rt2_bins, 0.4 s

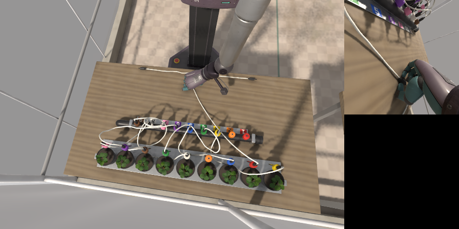R 411 -18 -2, -31 -20 -93, 54 -84 0, 9, tips 17 30 106, 18 65 107, 6 43 74, -10 40 66, -21 39 59. Base. Camera 865 17 909, -30 -11 -95, -15 99 -7

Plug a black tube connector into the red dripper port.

0 128 128 128 128 128 128 249 129 132 128 129 125 128 128 128 128 128 128 128 128 128 128 128 128 128
